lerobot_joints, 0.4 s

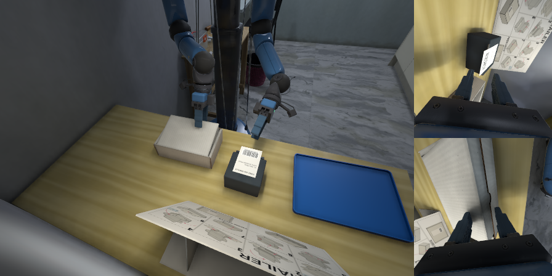R joints -39 13 84 -14 -79 -50, 504 59 101, 39 0 -92, -92 0 -39, 50. L joints 25 -12 92 64 -39 -162, 517 278 105, 88 -22 -42, 42 -3 91, 40. Torso joints 831. Base. Camera 1019 301 635, -61 -27 -75, -32 94 -7
{"right_j1.pos": -39.1, "right_j2.pos": 12.6, "right_j3.pos": 83.9, "right_j4.pos": -14.2, "right_j5.pos": -78.8, "right_j6.pos": -50.4, "right_grip.pos": 53, "left_j1.pos": 24.8, "left_j2.pos": -12.3, "left_j3.pos": 91.8, "left_j4.pos": 63.8, "left_j5.pos": -39.4, "left_j6.pos": -161.5, "left_grip.pos": 42, "t1.pos": 830.5, "forward.pos": 0.0, "left.pos": 0.0, "turn_left.pos": 0.0}

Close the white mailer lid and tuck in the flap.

{"right_j1.pos": -36.8, "right_j2.pos": 16.6, "right_j3.pos": 76.7, "right_j4.pos": -8.5, "right_j5.pos": -82.0, "right_j6.pos": -53.0, "right_grip.pos": 53, "left_j1.pos": 24.8, "left_j2.pos": -12.3, "left_j3.pos": 91.8, "left_j4.pos": 63.7, "left_j5.pos": -39.4, "left_j6.pos": -161.5, "left_grip.pos": 42, "t1.pos": 830.5, "forward.pos": 0.0, "left.pos": 0.0, "turn_left.pos": 0.0}
